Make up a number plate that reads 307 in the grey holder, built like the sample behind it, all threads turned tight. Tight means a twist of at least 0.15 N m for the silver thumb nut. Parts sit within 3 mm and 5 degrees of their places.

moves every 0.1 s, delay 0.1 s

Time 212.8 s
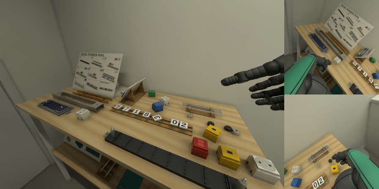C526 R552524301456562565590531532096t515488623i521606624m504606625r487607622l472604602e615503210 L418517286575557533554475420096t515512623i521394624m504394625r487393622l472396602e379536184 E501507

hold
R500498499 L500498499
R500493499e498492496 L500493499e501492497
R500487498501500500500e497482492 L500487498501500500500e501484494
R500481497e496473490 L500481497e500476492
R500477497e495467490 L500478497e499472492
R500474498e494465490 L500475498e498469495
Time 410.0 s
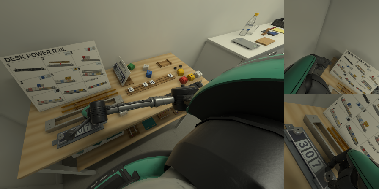C551 R442628305500600500421500561004t505533625i526560626m506545569r490541562l479541555e544588314 L380515258542557571591475466096t515512623i521394624m504394625r487393622l472396602e407523143 E466549

Rt512511497i495489496
Ri495489496
Rt509512496
Rt503499500i497501500
Rt501496499i499504500
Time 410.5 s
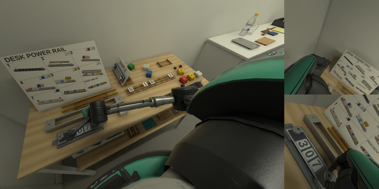C551 R442628305500600500421500561009t514529625i516563625m506545569r490541562l479541555e544588314 L380515258542557571591475466096t515512623i521394624m504394625r487393622l472396602e407523143 E466549

Rt501495500i500505500
Rt497497500i503503500
Rt491500500i508500500
Rt487505500i513496500
Rt487508500i512493500
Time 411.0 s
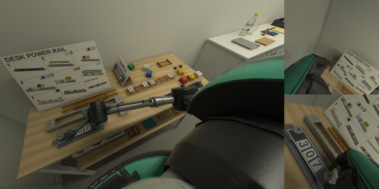C551 R442628305500600500421500561016t511525625i519567626m506545569r490541562l479541555e544588314 L380515258542557571591475466096t515512623i521394624m504394625r487393622l472396602e407523144 E466549

Rt494508500i507492500
Rt502510499i499490498
Rt509512499i494488497
Rt510512498i493488496
Rt510507499i494491497
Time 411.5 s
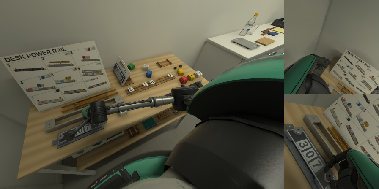C551 R442628305500600500421500561001t502536625i529557625m506545569r490541562l479541555e544588314 L380515258542557571591475466096t515512623i521394624m504394625r487393622l472396602e407523143 E466549

Rt511506499
Ri494491496
Rt512508498i494491496
Rt512509497i494491496
Rt512510497i494490496
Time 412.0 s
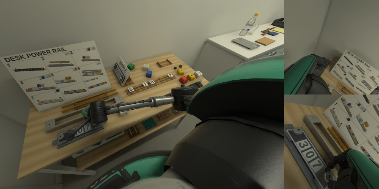C551 R442628305500600500421500561006t506531625i524560626m506545569r490541562l479541555e544588314 L380515258542557571591475466096t515512623i521394624m504394625r487393622l472396602e407523143 E466549

Rt511512496i495489496
Rt510513496i496489496
hold
Rt502498500i499503500
Rt500495500i500505500
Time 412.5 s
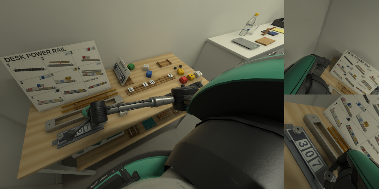C551 R442628305500600500421500561010t515529625i515563626m506545569r490541562l479541555e544588314 L380515258542557571591475466096t515512623i521394624m504394625r487393622l472396602e407523143 E466549

Rt498496500i501505500
Rt493498500i506502500
Rt488503500i512498500
Rt486507500i513494500
Rt491508499i509492499
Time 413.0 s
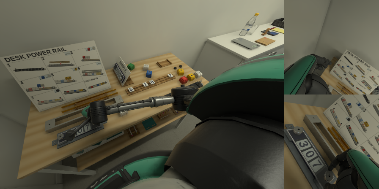C551 R442628305500600500421500561014t506526625i525566626m506545569r490541562l479541555e544588314 L380515258542557571591475466096t515512623i521394624m504394625r487393622l472396602e407523144 E466549

Rt499509499i501491499
Rt507511499i496489498
Rt510512499i493487497
Rt510507500i494491497
Rt510507499
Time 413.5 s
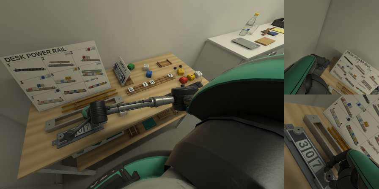C551 R442628305500600500421500561001t502535625i528558626m506545569r490541562l479541555e544588314 L380515258542557571591475466096t515512623i521394624m504394625r487393622l472396602e407523143 E466549

Rt511507498i495491496
Rt511508498i494491496
Rt512509497
Ri494490496
Rt511511496i495489495
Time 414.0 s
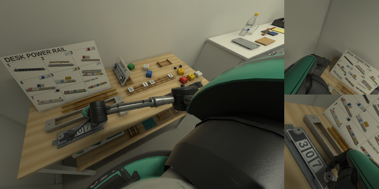C551 R442628305500600500421500561007t507531625i523561626m506545569r490541562l479541555e544588314 L380515258542557571591475466096t515512623i521394624m504394625r487393622l472396602e407523143 E466549

Rt510512496i495489495
Rt509513496i497488496
Rt503499500i498501500
Rt501496500i500505500
Rt500495500
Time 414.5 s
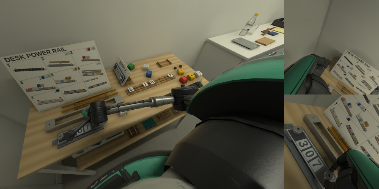C551 R442628305500600500421500561011t514528625i515564626m507545569r490541562l479541555e544588314 L380515258542557571591475466096t515512623i521394624m504394625r487393622l472396602e407523143 E466549

Rt496497500i504503500
Rt490501500i509499500
Rt486506500i513495500
Rt488508500i512493500
Rt495509500i505492500
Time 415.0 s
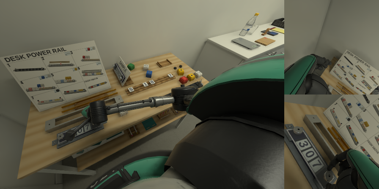C551 R442628305500600500421500561012t503528625i527564625m506545569r490541562l479541555e544588314 L380515258542557571591475466096t515512623i521394624m504394625r487393622l472396602e407523143 E466549

Rt504510499i497490498
Rt510512498i493487496
Rt511507499i494490497
hold
Rt511507499i495491497
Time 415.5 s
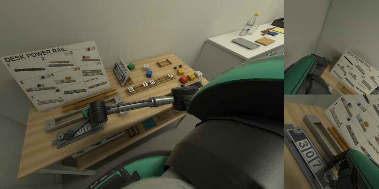C551 R442628305500600500421500561001t503535624i528558626m506545569r490541562l479541555e544588314 L380515258542557571591475466096t515512623i521394624m504394625r487393622l472396602e407523143 E466549

Ri494491496
Rt511508498i493491496
Rt512509497i493491495
Rt512510497i494490496
Rt511512496i496489496
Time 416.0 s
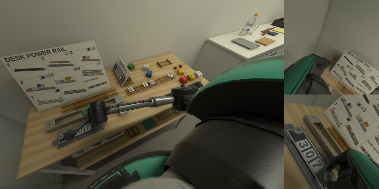C551 R442628305500600500421500561007t507531625i522561626m506545569r490541562l479541555e544588314 L380515258542557571591475466096t515512623i521394624m504394625r487393622l472396602e407523143 E466549

Rt509513496
Rt503499500i497501500
Rt502497500i499503500
Rt501495500i499505500
Rt498497500i502503500
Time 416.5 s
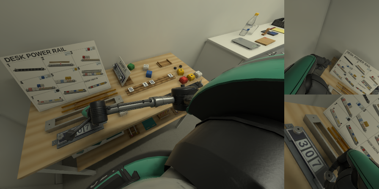C551 R442628305500600500421500561013t514527625i515565626m506545569r490541562l479541555e544588314 L380515258542557571591475466096t515512623i521394624m504394625r487393622l472396602e407523143 E466549

Rt492499500i507501500
Rt487504500i512496500
Rt487507500i513494500
Rt492508499i508493499
Rt501510499i501491498
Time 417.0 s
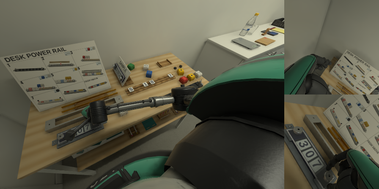C551 R442628305500600500421500561010t500529625i529563626m506545569r490541562l479541555e544588314 L380515258542557571591475466096t515512623i521394624m504394625r487393622l472396602e407523143 E466549

Rt508512499i495488497
Rt510512499i493487497
Rt510507500i494491498
Rt510506499i494491497
Rt511507498i494491496
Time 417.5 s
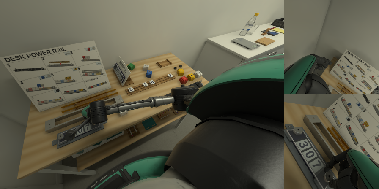C551 R442628305500600500421500561001t503535625i528558626m506545569r490541562l479541555e544588314 L380515258542557571591475466096t515512623i521394624m504394625r487393622l472396602e407523144 E466549

Rt511508498i494491496
Rt512509497i494491495
Rt512510497i494490496
Rt512511496i495489496
Rt510513496i496489496
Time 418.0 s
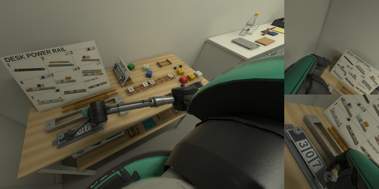C551 R442628305500600500421500561009t510530625i520562626m506545569r490541562l479541555e544588314 L380515258542557571591475466096t515512623i521394624m504394625r487393622l472396602e407523143 E466549

hold
Rt502499500i498502500
Rt500496500i499505500
Rt499496500i501505500
Rt495498500i506502500
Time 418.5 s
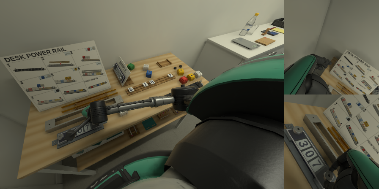C551 R442628305500600500421500561014t515527625i515566625m507545569r490541562l479541555e544588314 L380515258542557571591475466096t515512623i521394624m504394625r487393622l472396602e407523143 E466549

Rt489502500i511498500
Rt486506500i513494500
Rt489508500i509493500
R500500500t497508499i503492499
Rt505511499i496490498
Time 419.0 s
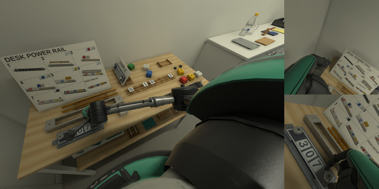C551 R442628305500600500421500561007t499531625i530561626m506545569r490541562l479541555e544588314 L380515258542557571591475466096t515512623i521394624m504394625r487393622l472396602e407523143 E466549

Rt510512498i493487496
Rt511507499i494490497
Ri495491497
Rt511506499
Rt511507498i495491496
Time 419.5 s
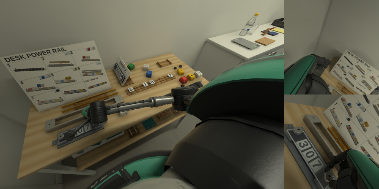C551 R442628305500600500421500561003t504534624i527559626m506545569r490541562l479541555e544588314 L380515258542557571591475466096t515512623i521394624m504394625r487393622l472396602e407523143 E466549

Rt511508498i494491496
Rt512509497i494490495
Rt512511497i494490496
Rt511512496i495489496
hold
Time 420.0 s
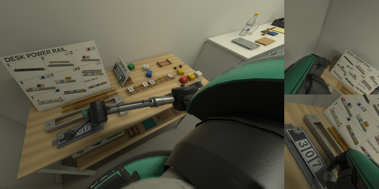C551 R442628305500600500421500561008t510530625i520562626m506545569r490541562l479541555e544588314 L380515258542557571591475466096t515512623i521394624m504394625r487393622l472396602e407523143 E466549

Rt503499500i497501500
Rt502496500i499504500
Rt501495500i500505500
Rt498497500i503503500
Rt491500500i508500500
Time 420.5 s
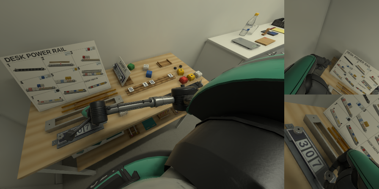C551 R442628305500600500421500561015t515525625i516567625m506545569r490541562l479541555e544588314 L380515258542557571591475466096t515512623i521394624m504394625r487393622l472396602e407523144 E466549

Rt487505500i513496500
Rt487508500i513493500
Rt494508499i507492499
Rt502510499i498490498
Rt509512499i493488497
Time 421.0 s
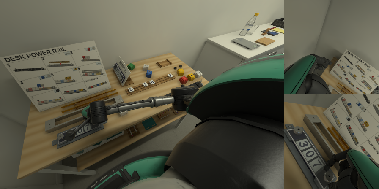C551 R442628305500600500421500561004t500533624i531559625m506545569r490541562l479541555e544588314 L380515258542557571591475466096t515512623i521394624m504394625r487393622l472396602e407523143 E466549

Rt510511499i493488497
Rt511507499i495491497
Ri495491497
Rt511507498i494491496
Rt511508498i494491496
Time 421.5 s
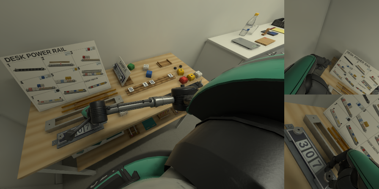C551 R442628305500600500421500561003t504534625i527559626m506545569r490541562l479541555e544588314 L380515258542557571591475466096t515512623i521394624m504394625r487393622l472396602e407523143 E466549

Rt512509497i494491495
Rt512511497i494490496
Rt511512496i495489496
Rt510513496i496489496
hold
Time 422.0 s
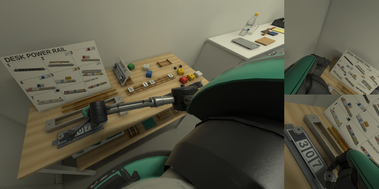C551 R442628305500600500421500561009t511529625i519562626m506545569r490541562l479541555e544588314 L380515258542557571591475466096t515512623i521394624m504394625r487393622l472396602e407523143 E466549

Rt502498500i499502500
Rt500495500i500505500
Rt498496500i502505500
Rt493498500i506502500
Rt488503500i511498500
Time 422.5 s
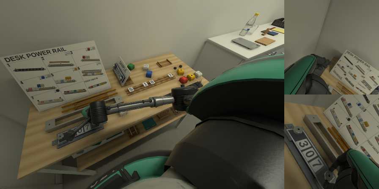C551 R442628305500600500421500561016t514525625i517567625m506545569r490541562l479541555e544588314 L380515258542557571591475466096t515512623i521394624m504394625r487393622l472396602e407523144 E466549

Rt486507500i513494500
Rt491508500i509492500
Rt499509499i502491499
Rt507511499i495489498
Rt510512498i493487496
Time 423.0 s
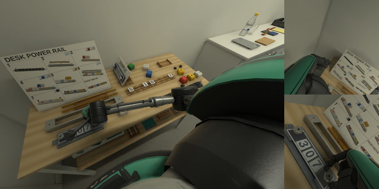C551 R442628305500600500421500561002t501534624i530558625m506545569r490541562l479541555e544588314 L380515258542557571591475466096t515512623i521394624m504394625r487393622l472396602e407523143 E466549

Rt510507500i494491497
Rt510507499
Rt511507499i495491496
Rt511508498i494491496
Rt512509497
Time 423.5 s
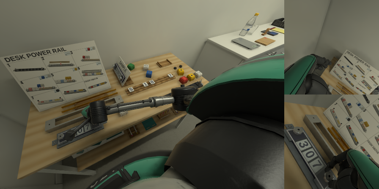C551 R442628305500600500421500561003t504534625i527559626m506545569r490541562l479541555e544588314 L380515258542557571591475466096t515512623i521394624m504394625r487393622l472396602e407523143 E466549

Rt512509497i494490496
Rt511511496i494489495
Rt511512496
Ri497488496
Rt502499500i498501500
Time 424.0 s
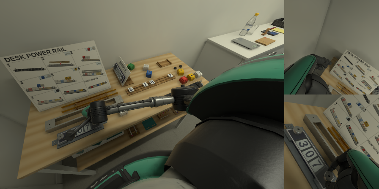C551 R442628305500600500421500561009t514529625i516562625m506545569r490541562l479541555e544588314 L380515258542557571591475466096t515512623i521394624m504394625r487393622l472396602e407523143 E466549

Rt501496500i500505500
Rt500496500
Rt496497500i504503500
Rt490501500i509499500
Rt486505500i513495500
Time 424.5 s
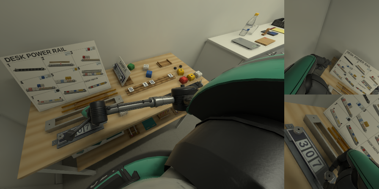C551 R442628305500600500421500561016t513525625i518567625m506545569r490541562l479541555e544588314 L380515258542557571591475466096t515512623i521394624m504394625r487393622l472396602e407523144 E466549

Rt488508500i512493500
Rt495509499i505492499
Rt504511499i498490498
Rt509512499i493488497
Rt511507500
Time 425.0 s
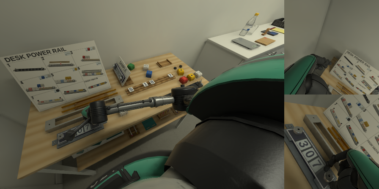C551 R442628305500600500421500561001t502535624i530558625m506545569r490541562l479541555e544588314 L380515258542557571591475466096t515512623i521394624m504394625r487393622l472396602e407523144 E466549

Ri494491497
Rt511507499
Rt511507498i494491496
Rt511508497i494491496
Rt512509497i494491496
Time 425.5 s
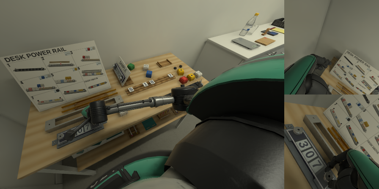C551 R442628305500600500421500561005t505532625i525560626m506545569r490541562l479541555e544588314 L380515258542557571591475466096t515512623i521394624m504394625r487393622l472396602e407523143 E466549

Rt511511497i494490496
Rt511512497i495489496
Rt510513496
Rt504500500i497501500
Rt503497500i499504500
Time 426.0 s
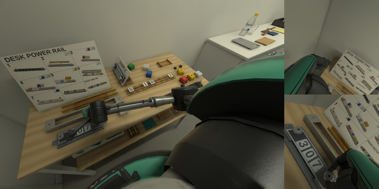C551 R442628305500600500421500561009t513529625i516562626m506545569r490541562l479541555e544588314 L380515258542557571591475466096t515512623i521394624m504394625r487393622l472396602e407523143 E466549

Rt502496500i499505500
Rt499497499i502504499
Rt493499500i507501500
Rt487503500i512497500
Rt487507500i513493500
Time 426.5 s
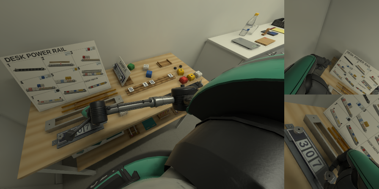C551 R442628305500600500421500561016t512525624i518567625m506545569r490541562l479541555e544588314 L380515258542557571591475466096t515512623i521394624m504394625r487393622l472396602e407523144 E466549

Rt492508499i508492499
Rt500510499i500491499
Rt508512499i495488498
Rt510512499i493487497
Rt510507500i494491497
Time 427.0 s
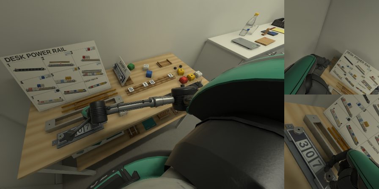C551 R442628305500600500421500561001t502536624i529557625m506545569r490541562l479541555e544588314 L380515258542557571591475466096t515512623i521394624m504394625r487393622l472396602e407523144 E466549

Rt510507499
Rt511507499i494491496
Rt512507498i494491496
Rt513508497i494491495
Rt513508497i494490496
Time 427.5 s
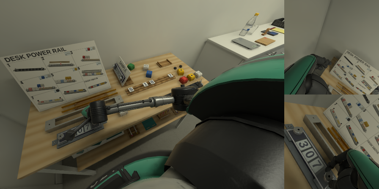C551 R442628305500600500421500561004t504534624i524560626m506545569r490541562l479541555e544588314 L380515258542557571591475466096t515512623i521394624m504394625r487393622l472396602e407523143 E466549

Rt513509497i495490496
Rt512510497i496489496
Rt511511497
Rt507497500i498503500
Rt506494500i499506500
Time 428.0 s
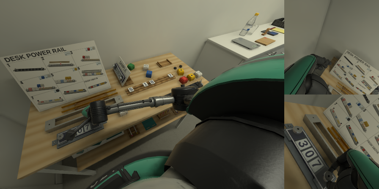C551 R443628305500600500421500561007t510531624i516561625m506545569r490541562l479541555e544588314 L380515258542557571591475466096t515512623i521394624m504394625r487393622l472396602e407523143 E466549

Rt504494500i501506500
Rt496497500i505503500
Rt489502500i511498500
Rt486506500i513494500
Rt489508500i510492500
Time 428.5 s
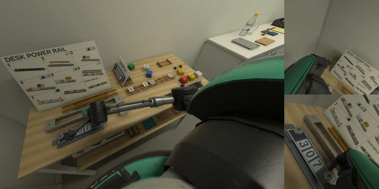C551 R442628305500600500421500561016t509525624i521567625m506545569r490541562l479541555e544588314 L380515258542557571591475466096t515512623i521394624m504394625r487393622l472396602e407523144 E466549

Rt497509500i503492499
Rt505511500i496490498
Rt510512499i493488497
Rt511507500i494490497
Ri495491497
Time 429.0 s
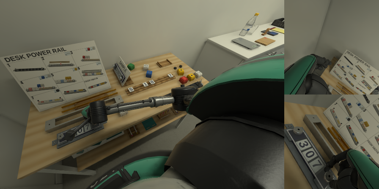C551 R442628305500600500421500561000t502536624i528558626m506545569r490541562l479541555e544588314 L380515258542557571591475466096t515512623i521394624m504394625r487393622l472396602e407523143 E466549

Rt511506499i495491496
Rt511507498i494491496
Rt512507498i494491496
Rt513508497i494491496
Rt514508497i495490496
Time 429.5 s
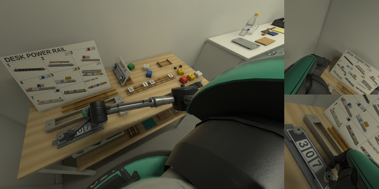C551 R442628305500600500421500561003t503534624i524560626m506545569r490541562l479541555e544588314 L380515258542557571591475466096t515512623i521394624m504394625r487393622l472396602e407523143 E466549

Rt514509497i496489496
Ri497489496
Rt508509498i499490497
Rt507502500i499497499
Rt506494501i499505500
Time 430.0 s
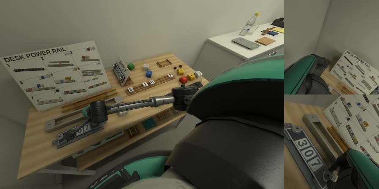C551 R442628305500600500421500561005t509533623i516561625m506545569r490541562l479541555e544588313 L380515258542557571591475466096t515512623i521394624m504394625r487393622l472396602e407523143 E466549

Rt507492501i500507500
hold
Ri500503500
hold
hold
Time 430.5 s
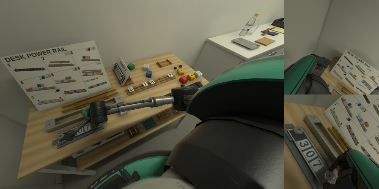C551 R442628305500600500421500561017t515524624i516568625m506545569r490541562l479541555e544588314 L380515258542557571591475466096t515512623i521394624m504394625r487393622l472396602e407523143 E466549

Rm500500501
Rt500501500m500499504r500499503l500499502
Rr500498504l500499504
Rt500497500i500504500m500499504l500498503
Rr500500502l500499502
hold
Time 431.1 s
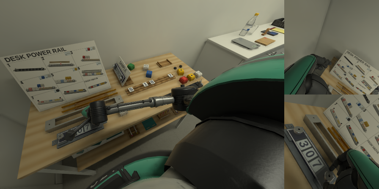C551 R442628305500600500421500561018t515524624i516570625m507544573r490540565l478539559e544588314 L380515258542557571591475466096t515512623i521394624m504394625r487393622l472396602e407523144 E466549

hold
Rt500499500i499501500
hold
R500499500
R500493500
R500486500
R500488500
R500494500
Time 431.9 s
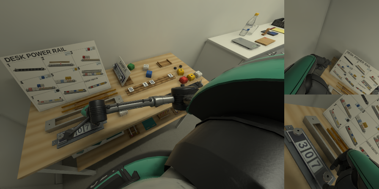C551 R442625305500600500421500561022t515521624i515573625m507543574r490540566l478539559e544587314 L380515258542557571591475466096t515512623i521394624m504394625r487393622l472396602e407523143 E466549

hold
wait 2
Rt500499500i500501501m500500501
Rt500493501i501509502m499501508
Rt500482502i502517502m498511532
Rt500473500i505524500m497538547
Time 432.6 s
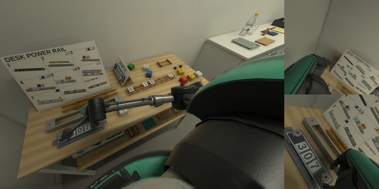C551 R442624305500600500421500561025t515519625i515576626m506543576r490540566l478539559e543587314 L380515258542557571591475466096t515512623i521394624m504394625r487393622l472396602e407523143 E466549

Rt500474497i505523497m500558539
Ri507515497m502544519
Rm502526502
Rm501512500
hold
